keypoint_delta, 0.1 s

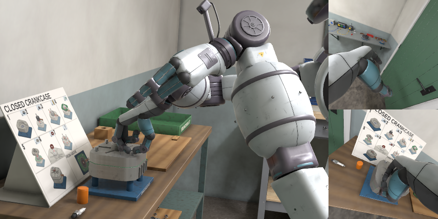R -68 395 1480, 0 100 -2, -93 1 38, 0, tips 25 45 133, 27 70 136, 9 55 85. L -34 149 998, -78 61 13, 14 -4 99, 68, tips 21 2 153, 21 -118 155, 9 -54 93. Base. Camera 1380, 1 17 99, 100 -7 0

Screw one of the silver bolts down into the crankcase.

R500501498500500503501500505t500499500i500501500m500499501 L500500500499500496500499505t500499500i500500500m500500500 B500500500
